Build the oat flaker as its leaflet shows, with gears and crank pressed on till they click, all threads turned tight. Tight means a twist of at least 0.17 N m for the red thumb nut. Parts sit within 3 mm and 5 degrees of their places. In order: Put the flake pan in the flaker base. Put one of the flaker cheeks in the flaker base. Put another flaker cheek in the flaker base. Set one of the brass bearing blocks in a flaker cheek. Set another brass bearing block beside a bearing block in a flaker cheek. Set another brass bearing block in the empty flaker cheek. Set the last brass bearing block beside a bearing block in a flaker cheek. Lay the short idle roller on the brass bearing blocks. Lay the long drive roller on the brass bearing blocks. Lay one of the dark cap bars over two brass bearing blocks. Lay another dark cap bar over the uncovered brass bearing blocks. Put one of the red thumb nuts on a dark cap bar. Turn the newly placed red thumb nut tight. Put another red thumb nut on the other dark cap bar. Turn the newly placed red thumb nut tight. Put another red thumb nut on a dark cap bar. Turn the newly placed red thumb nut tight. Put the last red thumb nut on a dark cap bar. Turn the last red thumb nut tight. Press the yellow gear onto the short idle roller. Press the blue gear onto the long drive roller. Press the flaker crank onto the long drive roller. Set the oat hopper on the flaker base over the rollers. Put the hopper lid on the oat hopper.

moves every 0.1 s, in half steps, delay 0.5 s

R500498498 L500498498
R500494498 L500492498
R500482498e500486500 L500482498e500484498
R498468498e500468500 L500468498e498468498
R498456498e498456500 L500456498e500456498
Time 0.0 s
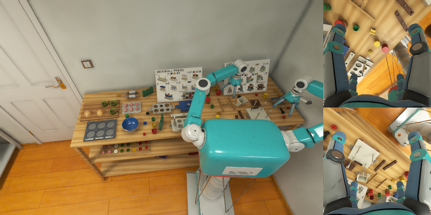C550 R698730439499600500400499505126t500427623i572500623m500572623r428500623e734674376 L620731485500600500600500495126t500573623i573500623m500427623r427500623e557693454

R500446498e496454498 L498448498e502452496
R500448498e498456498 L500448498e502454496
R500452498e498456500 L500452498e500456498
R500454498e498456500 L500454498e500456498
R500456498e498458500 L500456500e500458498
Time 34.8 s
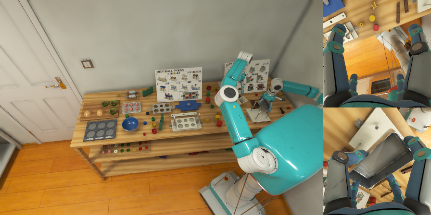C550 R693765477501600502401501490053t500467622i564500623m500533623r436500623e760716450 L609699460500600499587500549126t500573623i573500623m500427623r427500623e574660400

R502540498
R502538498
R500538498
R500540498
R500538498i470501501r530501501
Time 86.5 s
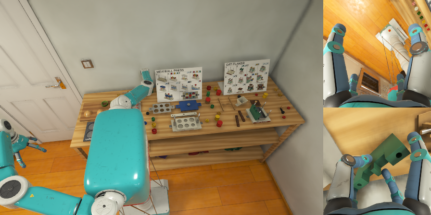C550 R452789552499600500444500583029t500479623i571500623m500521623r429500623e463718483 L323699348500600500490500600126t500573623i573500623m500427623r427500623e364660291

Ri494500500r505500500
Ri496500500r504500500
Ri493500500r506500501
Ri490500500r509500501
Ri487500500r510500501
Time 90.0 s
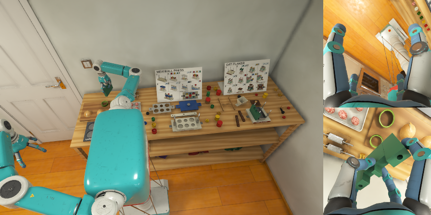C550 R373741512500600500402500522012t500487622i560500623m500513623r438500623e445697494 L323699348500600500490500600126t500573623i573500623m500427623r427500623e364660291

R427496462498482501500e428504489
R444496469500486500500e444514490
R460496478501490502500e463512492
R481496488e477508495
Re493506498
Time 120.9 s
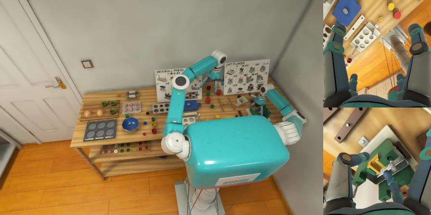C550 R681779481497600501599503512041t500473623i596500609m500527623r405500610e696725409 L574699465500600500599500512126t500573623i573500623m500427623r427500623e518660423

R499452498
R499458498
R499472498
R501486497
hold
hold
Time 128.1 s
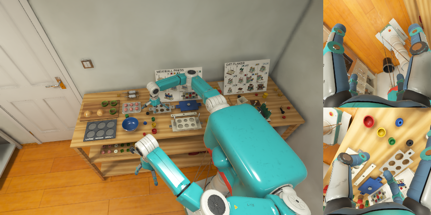C550 R475748453500600500498500600041t500473623i596500609m500527623r405500610e543700487 L480699322500600500467501594126t500573623i573500623m500427623r427500623e531660277

R508496506 L508494506 B499566499
B492564505
B483563511
B474562508
B465561505
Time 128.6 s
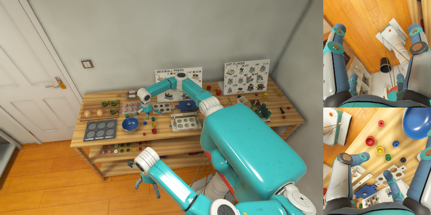C550 R465748443500600501491500600041t500473623i596500609m500527623r405500610e526700480 L481700313501600500461501592126t500573623i573500623m500427623r427500623e538660271

B457560502
B451558498
B445557495
L502498502 B440555493
B436553491
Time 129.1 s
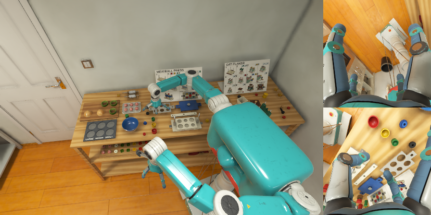C550 R483748455500600500498500600041t500473623i596500609m500527623r405500610e545700487 L490699324501600500466501594126t500573623i573500623m500427623r427500623e542660277

B434550490
B433548490
B434546490
R500498500 B437544490
B441543491
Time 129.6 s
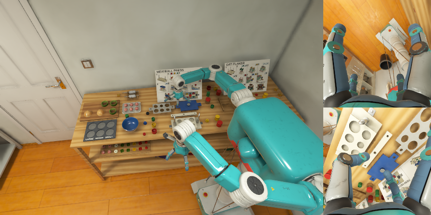C550 R525748474500600500507500600041t500473623i596500609m500527623r405500610e587700500 L519699343501600499476501597126t500573623i573500623m500427623r427500623e565660291

B445541492
B451540495
B458538499
B465537502
B473537506
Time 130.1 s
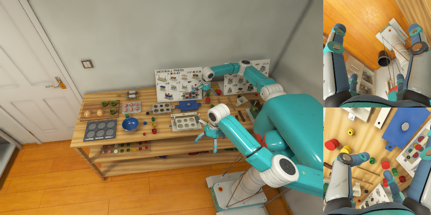C550 R577748492500600500519500598041t500473623i596500609m500527623r405500610e642700511 L556699363500600499487501599126t500573623i573500623m500427623r427500623e596660306

R496498500 B482536510
B490536515
hold
hold
hold
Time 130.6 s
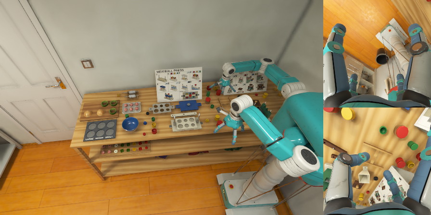C550 R613748502500600500527500596041t500473623i596500609m500527623r405500610e682700515 L582699374500600499495501600126t500573623i573500623m500427623r427500623e618660315

hold
hold
hold
hold
R500498500
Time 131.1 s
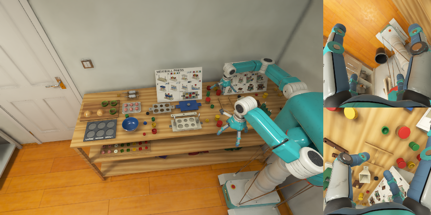C550 R611748499500600500524500597041t500473623i596500609m500527623r405500610e683700515 L584700371500600500492500600126t500573623i573500623m500427623r427500623e624660314

hold
B500500500
R506492500
R508490499500502500500
R526486501500508500500 L502498499
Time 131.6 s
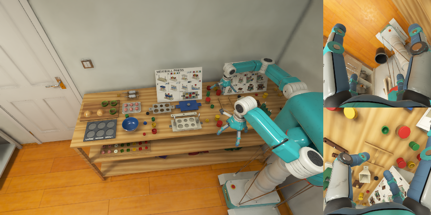C550 R612748500500600500524500597041t500473623i596500609m500527623r405500610e683700515 L584699372500600499493501600126t500573623i573500623m500427623r427500623e624660314

R550484502500514500500
R574488501500522500500 L504496499
R593494502500528500500e592508499
R605496504500530500500e604510492 L502498499
R610496507500532500500e608504484
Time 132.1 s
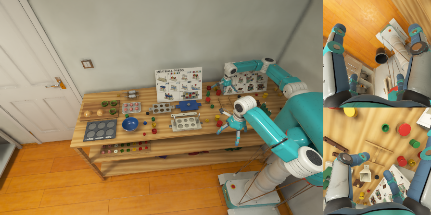C550 R614747500500600500526500596041t500473623i596500609m500527623r405500610e685700515 L584699372500600499493501600126t500573623i573500623m500427623r427500623e623660314

R610496507500532500500e611502476
R611498504500532500500e609514465 L503496501
R611498504499532498500e607520455
R609498505499532498500e603528443 L501498502
R609498505499530498500e596532433
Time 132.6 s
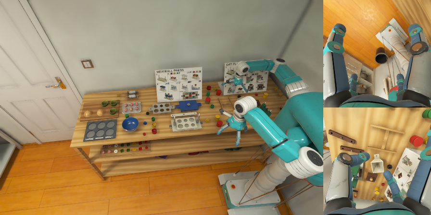C550 R637745501499600500548500588041t500473623i596500609m500527623r405500610e705701514 L584699372500600499493501600126t500573623i573500623m500427623r427500623e624660314

R609498505502530499500e597520424
R607498506502532499500
R607498506499532498500
R607500510499532498500
R605500515500530500500e555514408
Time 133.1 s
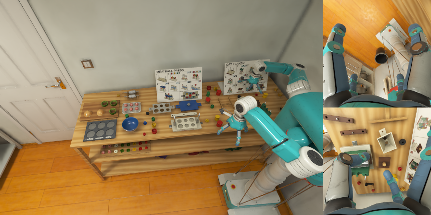C550 R666745502499600500572501569041t500473623i596500609m500527623r405500610e735706503 L584699372500600499493501600126t500573623i573500623m500427623r427500623e624660314

R603498523500530500500e538530415
R601498530500532500500e525530426
R601498534499532498500e518522440
R601498534499532498500e512514453
R601500534500530500500e509510462
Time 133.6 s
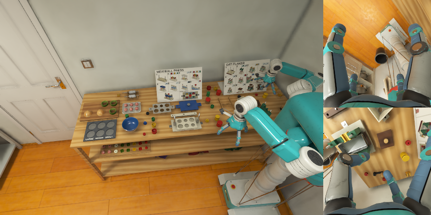C550 R696745504500600501589500545041t500473623i596500609m500527623r405500610e759708479 L584699372500600499493501600126t500573623i573500623m500427623r427500623e624660314

R599498535500530500500e506506472
R596502538499532498500e504502483
R590510540499532498500e502498495
R577524545500530500500e496506506
R561538554502530499500
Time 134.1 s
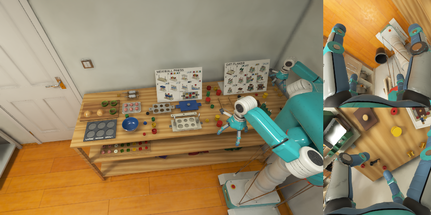C550 R723745512500600500599500516041t500473623i596500609m500527623r405500610e766714460 L584699372500600499493501600126t500573623i573500623m500427623r427500623e624660314

R546554559501532497500
R535566564499532498500
R530572568502530499500
R528574568502530499500
R527574565502530499500
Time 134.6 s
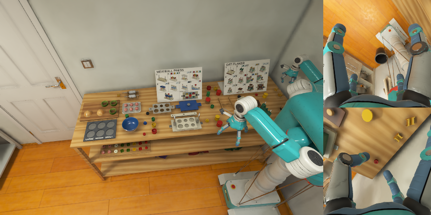C550 R748749524499600500599501487041t500473623i596500609m500527623r405500610e767715456 L584699372500600499493501600126t500573623i573500623m500427623r427500623e624660314

R526574561502528499500
R520568552499524498500
R514558537499518498500
R509542522502510499500
R505526509502504499500
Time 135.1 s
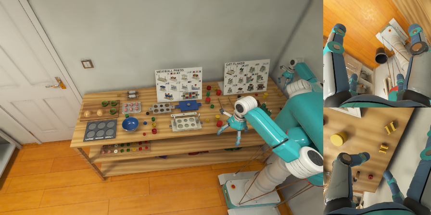C550 R757768542499600500591500458041t500473623i596500609m500527623r405500610e760720468 L584699372500600499493501600126t500573623i573500623m500427623r427500623e624660314

R503512501
R500504500
hold
R500498500
hold
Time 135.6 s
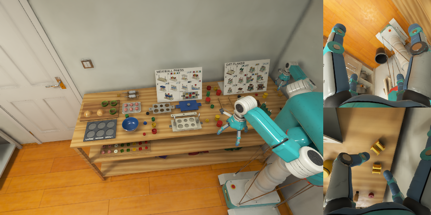C550 R762784552500600500582500443041t500473623i596500609m500527623r405500610e750723481 L584699372500600499493501600126t500573623i573500623m500427623r427500623e624660314

R501504502
R501514504
R500528506
R499538509
R498542507
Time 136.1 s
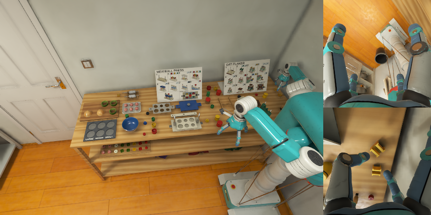C550 R762785552500600500582500443041t500473623i596500609m500527623r405500610e750724482 L584699372500600499493501600126t500573623i573500623m500427623r427500623e624660314

R500538504
R501528502
R500518500
R502508499
hold
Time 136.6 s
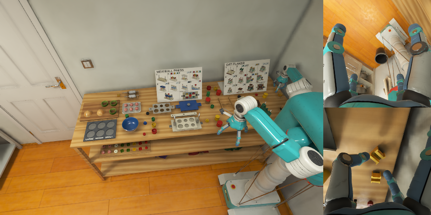C550 R762792554500600500582500443041t500473623i596500609m500527623r405500610e746725484 L584699372500600499493501600126t500573623i573500623m500427623r427500623e624660314

R500498500
hold
Rt500501500m500499500
Rt500505500m500495500
hold
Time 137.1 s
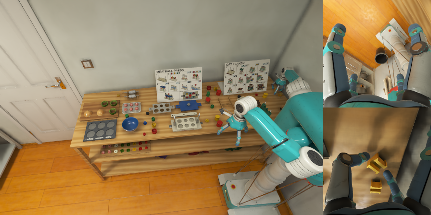C550 R762799554500600500582500443041t500473623i596500609m500527623r405500610e742726487 L584699372500600499493501600126t500573623i573500623m500427623r427500623e624660314

Rt500505500m500494500
Rt500505500m500494500
Rt500505500m500494500
Rt500505500m500494500
Rt500505500m500494500
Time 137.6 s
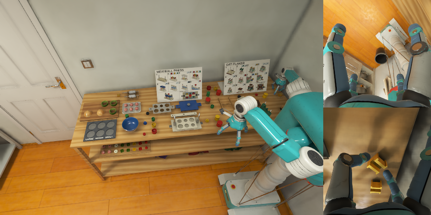C550 R762798555500600500582500443036t500476623i596500609m500525623r405500610e742726487 L584699372500600499493501600126t500573623i573500623m500427623r427500623e624660314

Rt500505500m500494500
Rt500503499m500495498
Rt500507496i497500503m500488493r501500501
Rt500512492i495500504m500481488r504500503
Rt500513492i495500504m500480488r506500505
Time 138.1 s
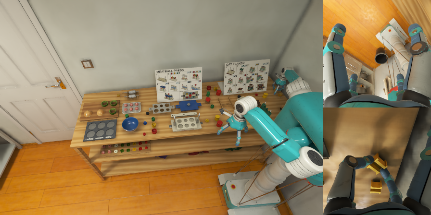C550 R762798555500600500582500443021t500483623i596500609m500517624r405500610e742726487 L584699372500600499493501600126t500573623i573500623m500427623r427500623e624660314

Rt500513493i495500504m500481489r506500505
Ri495500504m500482490r505500504
Ri494500504r505500504
Ri494500504
Ri497500502r499500499
Rt500508496i506500495r497500498
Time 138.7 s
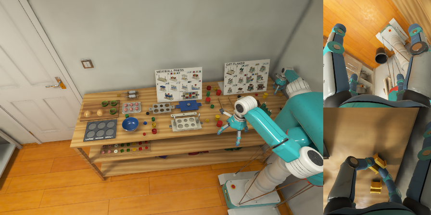C550 R762798554500600500582500443013t500486622i591500612m500513622r409500613e742726487 L584699372500600499493501600126t500573623i573500623m500427623r427500623e624660314

Ri507500495r497500498
Rr497500498
Rt500509495i507500494m500483490r497500498
Rt500510495
Rt500508497i505500496r497500498
Ri504500496m500484491
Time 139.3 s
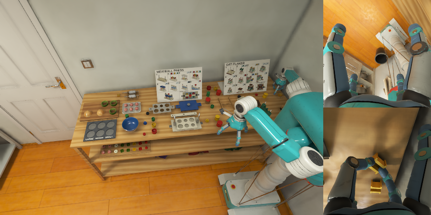C550 R762798554500600500582500443013t500486622i586500616m500512622r413500616e742726487 L584699372500600499493501600126t500573623i573500623m500427623r427500623e624660314

hold
hold
R500490500
R499480498
R495468493
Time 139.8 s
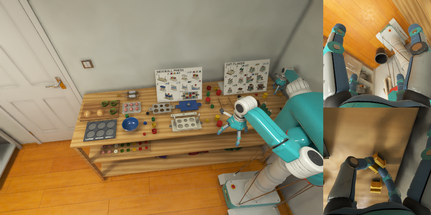C550 R762798554500600500582500443013t500485623i596500609m500511622r409500613e742726487 L584699372500600499493501600126t500573623i573500623m500427623r427500623e624660314

R490458485500498500500
R486442480500494500500
R488428479500488500500
R491414487501482502500
R495404493501478502500
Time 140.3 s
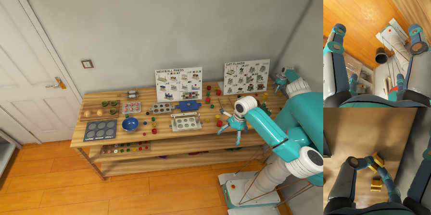C550 R762796554500600500582500443013t500484624i596500608m500510621r408500612e744726486 L584699372500600499493501600126t500573623i573500623m500427623r427500623e624660314

R499396498498476501500
R497394499498476501500
R490402497500476500500
R481416490500476500500
R464436479500474500500
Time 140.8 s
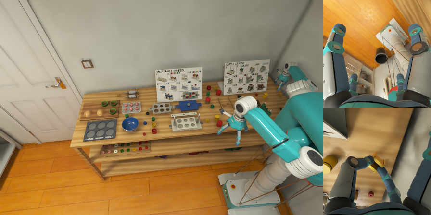C550 R759780550500600501587500451013t500484624i596500608m500510621r407500612e753724477 L584699372500600499493501600126t500573623i573500623m500427623r427500623e624660314

R445458468498474501500
R427480460498476501500
R416492453501476502500
R410498449501476502500
R410498449498476501500
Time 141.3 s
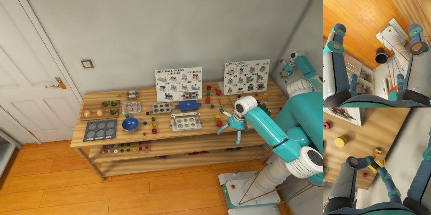C550 R756754548500600500596500472013t500484624i596500608m500510621r407500612e759713477 L584699372500600499493501600126t500573623i573500623m500427623r427500623e624660314

R408500450498476501500
R408498450500474500500e491516504
R408498450500474500500e488514509
R410496449500476500500e489500517
R410498451498476501500e490488525
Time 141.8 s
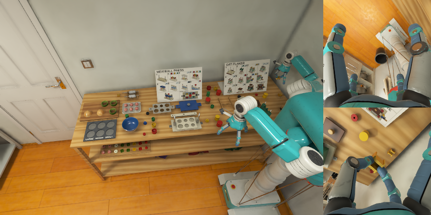C550 R736748537500600501600500496013t500484624i596500608m500510621r407500612e760716472 L584699372500600499493501600126t500573623i573500623m500427623r427500623e624660314

R410498451498476501500e482496532
R408498450501474502500e477490541
R408498450501474502500e473484547
R410498449498476501500e461490554
R408498450498476501500e446496559
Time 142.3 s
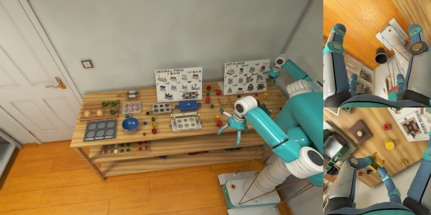C550 R710748523501600501598499520013t500484624i596500608m500510621r407500612e758720474 L584699372500600499493501600126t500573623i573500623m500427623r427500623e624660314

R408496450501474502500e442478565
R408496450501474502500e433476566
R409498447498476501500e417482564
R408496450500476500500e410464567
R408496450501476502500e399458560
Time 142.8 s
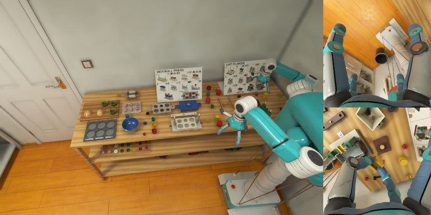C550 R685748509500600500591500542013t500484624i596500608m500510621r407500612e750717486 L584699372500600499493501600126t500573623i573500623m500427623r427500623e624660314

R407498448499474503500e395472549
R407498448499474503500e387472539
R409498447498476501500e380476529
R409496447498476501500e381478518
R410496449499474503500e383468508
